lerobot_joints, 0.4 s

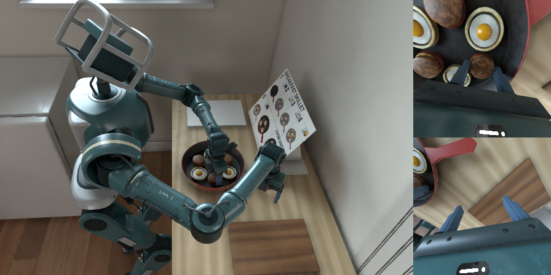R joints 83 44 -80 88 -95 94 -11, 520 -238 144, 1 1 -100, 81 -58 0, 90. L joints 66 5 -83 91 66 -94 97, 391 -56 35, 1 0 -100, 25 -97 0, 55. Torso joints 380. Base. Camera 190 -853 1068, 14 70 -70, 99 -16 3
{"right_j1.pos": 83.0, "right_j2.pos": 43.9, "right_j3.pos": -80.3, "right_j4.pos": 87.5, "right_j5.pos": -95.4, "right_j6.pos": 93.8, "right_j7.pos": -11.3, "right_grip.pos": 82, "left_j1.pos": 65.9, "left_j2.pos": 5.4, "left_j3.pos": -83.4, "left_j4.pos": 90.5, "left_j5.pos": 65.6, "left_j6.pos": -94.2, "left_j7.pos": 97.0, "left_grip.pos": 50, "t1.pos": 380.2, "forward.pos": 0.0, "left.pos": 0.0, "turn_left.pos": 0.0}

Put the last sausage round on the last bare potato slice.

{"right_j1.pos": 83.0, "right_j2.pos": 43.9, "right_j3.pos": -80.3, "right_j4.pos": 87.5, "right_j5.pos": -95.4, "right_j6.pos": 93.8, "right_j7.pos": -11.3, "right_grip.pos": 82, "left_j1.pos": 65.8, "left_j2.pos": 5.5, "left_j3.pos": -83.4, "left_j4.pos": 90.5, "left_j5.pos": 65.5, "left_j6.pos": -94.1, "left_j7.pos": 97.0, "left_grip.pos": 56, "t1.pos": 380.1, "forward.pos": -0.2, "left.pos": -0.1, "turn_left.pos": 0.0}
